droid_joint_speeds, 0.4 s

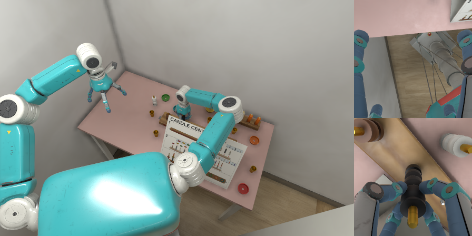R joints 70 69 -88 93 91 -66 165, 469 -375 124, 0 1 -100, -60 -80 -1, 25, tips 0 -19 124, 19 0 123, 0 20 124, -19 0 123. L joints 117 23 -69 67 -66 104 -17, 419 -23 484, 0 0 -100, 0 -100 0, 126, tips 0 73 123, 73 0 123, 0 -73 123, -73 0 123. Torso joints 545. Base. Camera -189 -175 1177, 53 -13 -84, -24 -97 0

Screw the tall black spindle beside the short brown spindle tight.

[-0.03, 0.00, 0.04, 0.00, -0.02, -0.03, -1.19, 0.70, 0.000, -0.022, 0.001, 0.023, 0.000, 0.001, 0.000, 0.022, 0.001, -0.023, 0.000, 0.001, 0.00, 0.00, 0.00, 0.00, 0.00, 0.00, 0.00, 0.00, 0.000, 0.000, 0.000, 0.000, 0.000, 0.000, 0.000, 0.000, 0.000, 0.000, 0.000, 0.000, 0.000, 0.000, 0.000, 0.000]
